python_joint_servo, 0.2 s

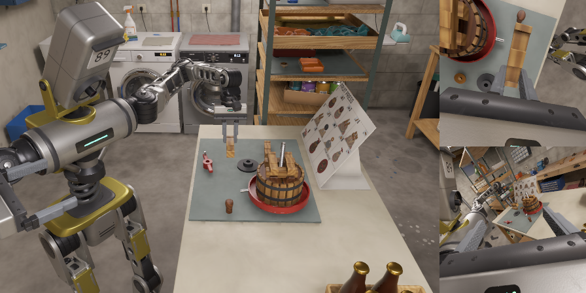R joints 32 45 21 118 -47 85 -8, 319 -214 413, 8 99 -7, 96 -10 -25, 110. L joints 81 112 -66 126 -70 89 -34, 268 407 209, 15 -19 -97, -78 -63 0, 25. Torso joints 480. Base. Camera 915 -430 836, -54 65 -53, 77 64 0
right.servo_j([0.561, 0.787, 0.365, 2.064, -0.827, 1.490, -0.146])
right.gripper.move(0.110)
left.servo_j([1.407, 1.948, -1.154, 2.200, -1.226, 1.547, -0.598])
left.gripper.move(0.025)
torso.move(0.480)
base.move(0.000, 0.000, 0.000)

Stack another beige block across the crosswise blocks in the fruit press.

left.servo_j([1.359, 1.862, -1.086, 2.171, -1.303, 1.530, -0.228])
left.gripper.move(0.000)
